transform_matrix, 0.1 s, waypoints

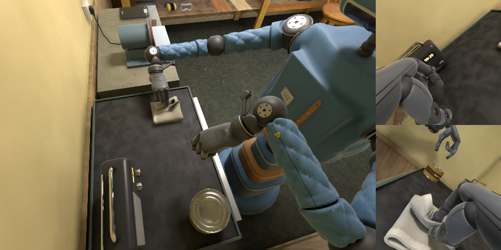R 589 -214 38, 0 44 -90, 1 90 44, 0, tips 16 29 124, 23 46 123, 6 45 64, -14 43 56. L 510 94 165, 7 -1 -100, -100 2 -7, 28, tips 17 -16 123, 26 -77 125, 6 -44 75, -13 -41 67. Camera 644 303 670, -17 -51 -84, -97 25 4
right matrix: -1.000 0.010 0.001 0.589 0.009 0.899 0.437 -0.214 0.004 0.437 -0.899 0.038; gripper: 0.000; thumb: 0.016 0.029 0.124; index: 0.023 0.046 0.123; middle: 0.006 0.045 0.064; ring: -0.014 0.043 0.056
left matrix: -0.017 -0.997 0.075 0.510 -1.000 0.016 -0.009 0.094 0.008 -0.075 -0.997 0.165; gripper: 0.028; thumb: 0.017 -0.016 0.123; index: 0.026 -0.077 0.125; middle: 0.006 -0.044 0.075; ring: -0.013 -0.041 0.067

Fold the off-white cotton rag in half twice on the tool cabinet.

right matrix: -1.000 0.011 -0.001 0.594 0.010 0.900 0.436 -0.194 0.006 0.436 -0.900 0.058; thumb: 0.018 0.044 0.120; index: 0.022 0.034 0.118; ring: -0.013 0.042 0.057
left matrix: -0.017 -0.997 0.075 0.510 -1.000 0.016 -0.010 0.095 0.009 -0.075 -0.997 0.165
